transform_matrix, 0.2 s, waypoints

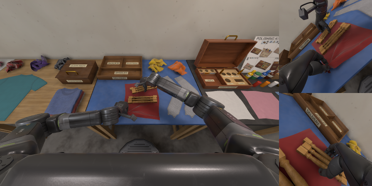R 546 -34 16, 0 0 -100, 94 35 0, 55, tips 15 15 124, 21 85 126, 4 84 125, -12 83 122, -28 82 110. L 320 96 35, -1 0 -100, -98 18 1, 0, tips 18 -47 125, 21 -61 126, 3 -46 125, -13 -47 122, -27 -49 109. Base. Head 0 54. Camera 67 1 624, 58 0 -82, 0 -100 0
right matrix: -0.349 0.937 -0.003 0.546 0.937 0.349 0.001 -0.034 0.002 -0.003 -1.000 0.016; gripper: 0.055; thumb: 0.015 0.015 0.124; index: 0.021 0.085 0.126; middle: 0.004 0.084 0.125; ring: -0.012 0.083 0.122; little: -0.028 0.082 0.110
left matrix: -0.183 -0.983 -0.009 0.320 -0.983 0.183 -0.003 0.096 0.005 0.008 -1.000 0.035; gripper: 0.000; thumb: 0.018 -0.047 0.125; index: 0.021 -0.061 0.126; middle: 0.003 -0.046 0.125; ring: -0.013 -0.047 0.122; little: -0.027 -0.049 0.109
base: 0.000 0.000 0.000
head: 0.000 0.951

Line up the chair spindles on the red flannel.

right matrix: -0.349 0.937 -0.004 0.545 0.937 0.349 0.001 -0.034 0.003 -0.003 -1.000 0.024; gripper: 0.040; thumb: 0.015 0.029 0.122; index: 0.021 0.077 0.125; middle: 0.004 0.080 0.124; ring: -0.013 0.081 0.121
left matrix: -0.183 -0.983 -0.007 0.320 -0.983 0.183 -0.002 0.095 0.004 0.007 -1.000 0.035; thumb: 0.017 -0.068 0.116; index: 0.020 -0.046 0.122; middle: 0.004 -0.042 0.122; ring: -0.013 -0.048 0.122
